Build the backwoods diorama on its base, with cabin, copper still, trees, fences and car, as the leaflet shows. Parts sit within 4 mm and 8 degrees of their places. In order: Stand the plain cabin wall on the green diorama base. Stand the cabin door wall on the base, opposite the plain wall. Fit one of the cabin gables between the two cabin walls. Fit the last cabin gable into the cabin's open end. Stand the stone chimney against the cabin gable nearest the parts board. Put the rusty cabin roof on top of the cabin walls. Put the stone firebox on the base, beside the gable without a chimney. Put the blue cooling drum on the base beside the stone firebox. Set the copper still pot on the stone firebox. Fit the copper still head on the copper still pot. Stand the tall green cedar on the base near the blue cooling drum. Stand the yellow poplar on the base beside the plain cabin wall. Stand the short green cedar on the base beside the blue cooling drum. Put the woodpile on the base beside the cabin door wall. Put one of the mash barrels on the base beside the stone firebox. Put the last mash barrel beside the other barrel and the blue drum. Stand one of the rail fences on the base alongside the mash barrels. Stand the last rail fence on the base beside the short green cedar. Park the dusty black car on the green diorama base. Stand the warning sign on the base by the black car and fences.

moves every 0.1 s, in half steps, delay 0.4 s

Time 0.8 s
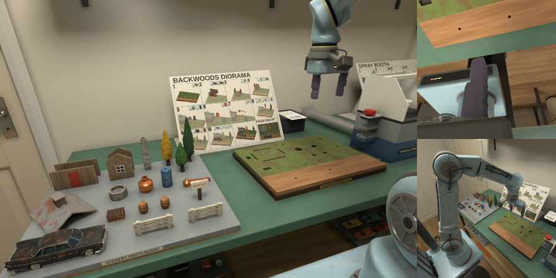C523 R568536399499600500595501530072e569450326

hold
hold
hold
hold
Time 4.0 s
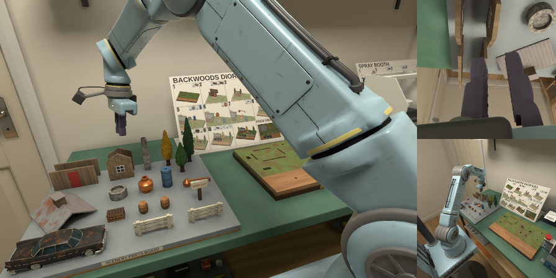C523 R432556393487599490560499420017e497479344

R418534502501524504500
R444532503501516504500
R469526504500508502500
R487514504
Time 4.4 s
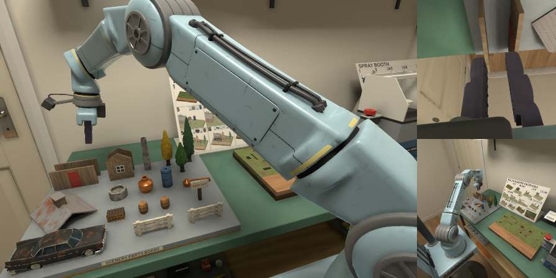C523 R410561393483598492540499408017e482495346

R496506501
R500498500502500502500
hold
hold
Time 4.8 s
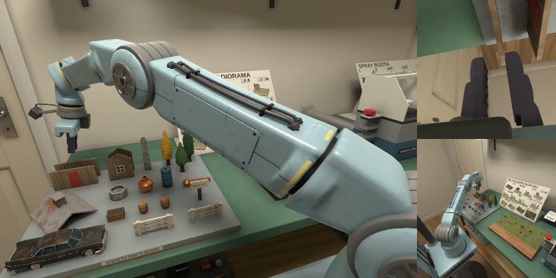C523 R399567393481598493530499405017e474511347

R504516493
R507530487
R504534491500498502500
R500532498
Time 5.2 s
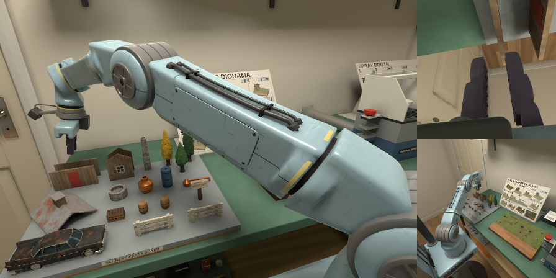C523 R398567393480598494530500405017e473511347

R502534498
R501534496
R501522496
R500510498
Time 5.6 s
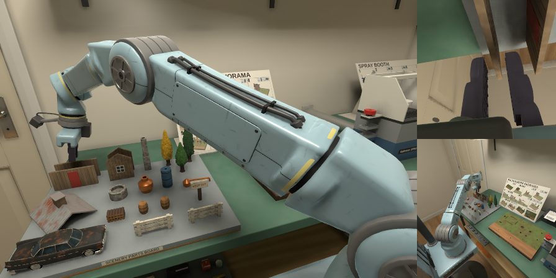C523 R399573391479598494530500405017e474509346

hold
hold
R500500500500500500490
hold
